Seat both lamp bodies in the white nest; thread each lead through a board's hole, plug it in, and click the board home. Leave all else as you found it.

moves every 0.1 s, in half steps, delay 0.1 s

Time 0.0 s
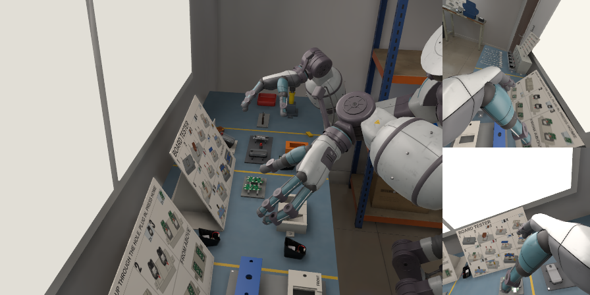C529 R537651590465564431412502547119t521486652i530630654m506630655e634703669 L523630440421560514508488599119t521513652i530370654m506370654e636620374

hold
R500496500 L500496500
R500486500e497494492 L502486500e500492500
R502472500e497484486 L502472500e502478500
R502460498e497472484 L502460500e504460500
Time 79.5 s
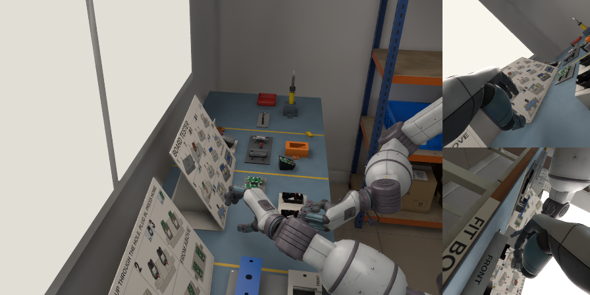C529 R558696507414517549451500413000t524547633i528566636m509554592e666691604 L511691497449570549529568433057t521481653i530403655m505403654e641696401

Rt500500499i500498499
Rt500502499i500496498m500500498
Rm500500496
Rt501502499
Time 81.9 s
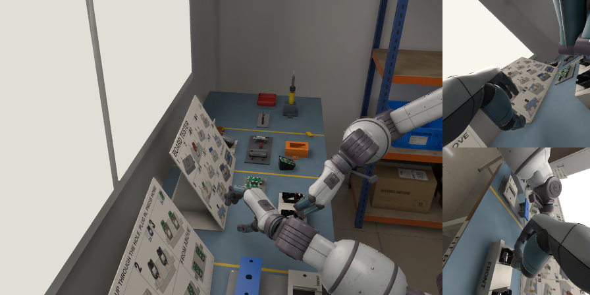C529 R557695507449581529451500413000t524548633i528565635m509554585e651678608 L511691497449570549529568433057t521481653i530403655m505403654e641696401

Rt500501499i500499499
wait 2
Rt500499500i500502500m500500501
Rt500494500i499508500m500499504
Rt500491501i499512500m499500507
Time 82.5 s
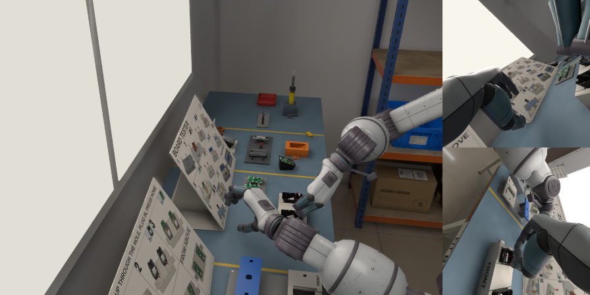C529 R557695507450582528451500413000t524547633i528566635m509554586e651678608 L511691497449570549529568433057t521481653i530403655m505403654e641696401

Ri499510500
Rt500496500
Rm500500501
hold
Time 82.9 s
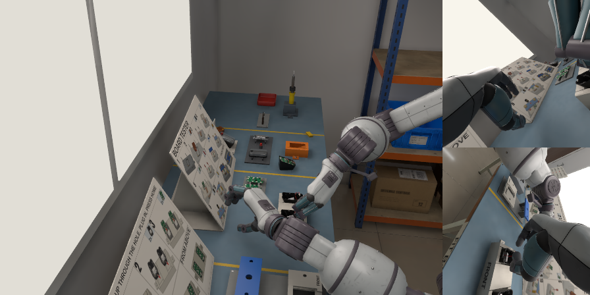C529 R557695507450582529451500413007t524539633i527578635m508554593e651678608 L511691497449570549529568433057t521481653i530403655m505403654e641696401

R502500500
R504496497
R506492497
R509492494506500511500
R513496494514500522500
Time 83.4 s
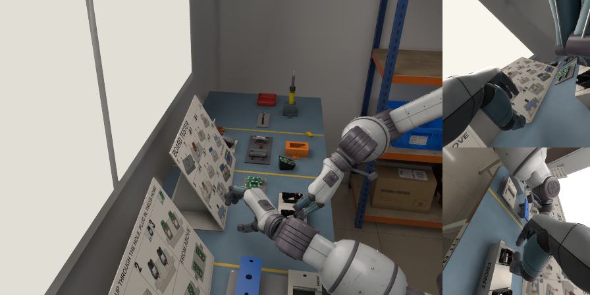C529 R558694507449581529451500413007t524539633i527578635m508554593e651679608 L511691497449570549529568433057t521481653i530403655m505403654e641696401

R515500491517500532500
R511500492518500536500e519518495
R511504492520500535500
R509506494520500535500
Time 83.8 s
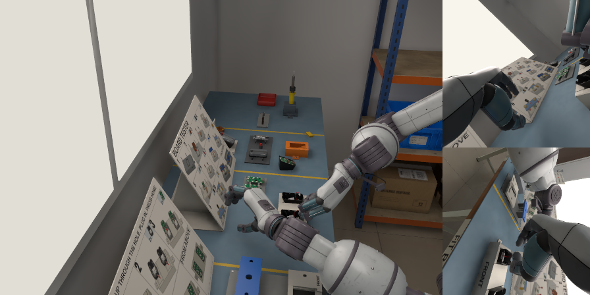C529 R560693505433564538451500413007t524539633i527578635m508554593e655682607 L511691497449570549529568433057t521481653i530403655m505403654e641696401

R509508494520500535500
R509508494520500535500
R509506494520500535500
R509508494520500533500e525520492
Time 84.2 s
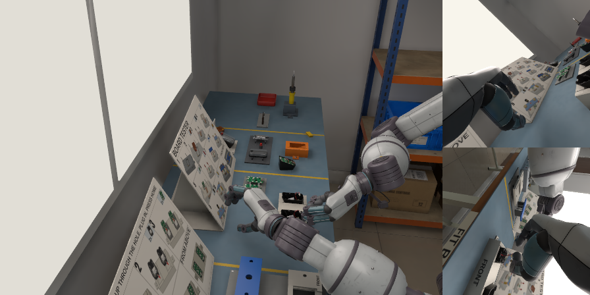C529 R561693504420540545451500413007t524539633i527578635m508554593e661688605 L511691497449570549529568433057t521481653i530403655m505403654e641696401

R507508495517500530500e519514495
R505506495512500524500e515510495
R502504500509500515500
hold
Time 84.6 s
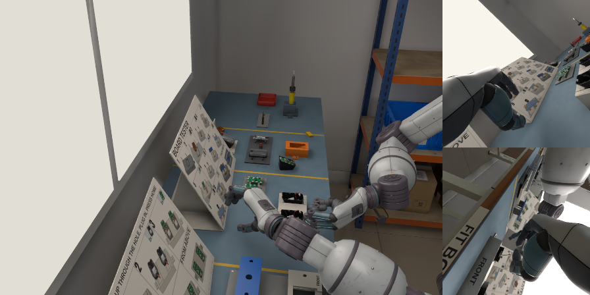C529 R562694504415519548451500413007t524539633i527578635m508554593e664690604 L511691497449570549529568433057t521481653i530403655m505403654e641696401

R500500500500500502500
R500500500
hold
hold
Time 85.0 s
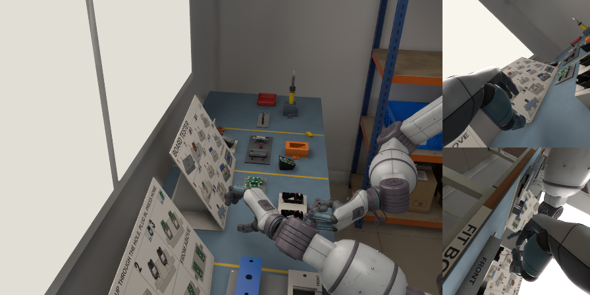C529 R562694504414517549451500413007t524539633i527578635m508554593e664690604 L511691497449570549529568433057t521481653i530403655m505403654e641696401

hold
R491508506
R482512511
R480512513
R484508511
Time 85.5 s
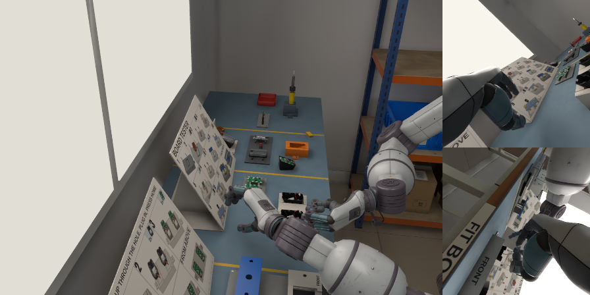C529 R559695506414517549450500413007t524539633i527578635m508554593e664690604 L511691497449570549529568433057t521481653i530403655m505403654e641696401

R487506506
R489502506
R492502503
hold
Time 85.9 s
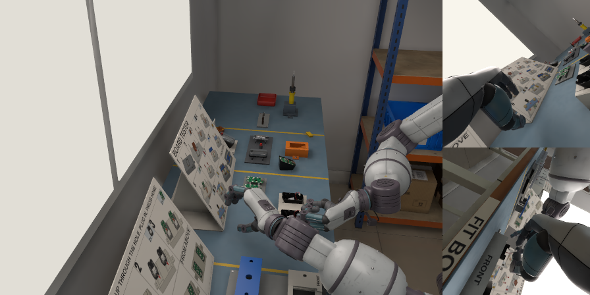C529 R557696507414517549451500413007t524539633i527578635m508554593e664689605 L511691497449570549529568433057t521481653i530403655m505403654e641696401

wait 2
Rt500504500i500497500
Rt500506500i500495500
Ri500495500
Rt500503500i500495500
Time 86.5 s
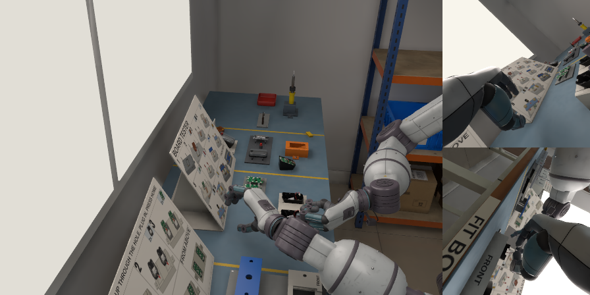C529 R557696507414517549451500413001t524543633i527574635m508554593e664689605 L511691497449570549529568433057t521481653i530403655m505403654e641696401

Rt500502500i500495500
Rt500503500i500495500
Rt500503500i501495500
Rt500504500
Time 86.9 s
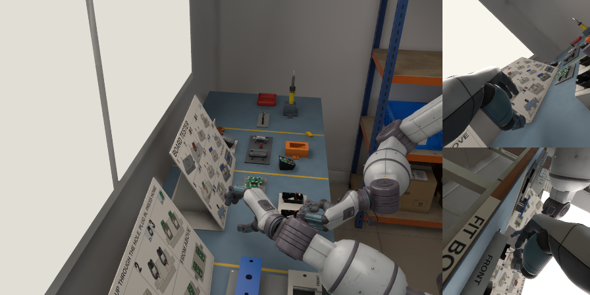C529 R557696507414517549451500413000t524546633i527568636m508554593e664689605 L511691497449570549529568433057t521481653i530403655m505403654e641696401

Rt500504500i500497500
Rt500500499i500499499
Rt501501499i501497498m500500498
Ri501497498m500499496
